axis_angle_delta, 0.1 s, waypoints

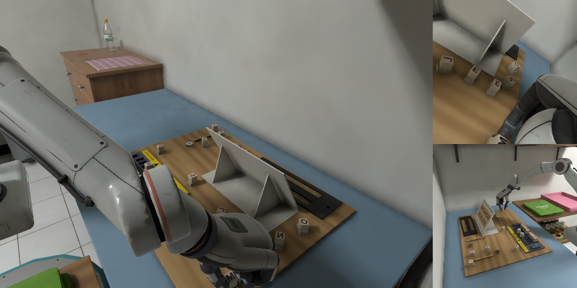R 499 -575 43, 0 0 -100, 100 -9 0, 5, tips 21 46 177, 22 83 178, 9 62 105, -14 57 93, -30 56 84. Base. Camera 295 -806 511, 51 71 -49, 81 -58 0

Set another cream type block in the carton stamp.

position: 0.0 0.6 2.8; rotation: -0.44 0.39 0.81 0.3; gripper: 0.1; thumb: 0.1 1.3 -0.4; index: 0.2 -1.2 -0.4; middle: 0.0 0.0 -0.7; ring: 0.0 0.0 -0.6; little: 0.1 0.1 -0.5
base: 0.0 0.0 0.0
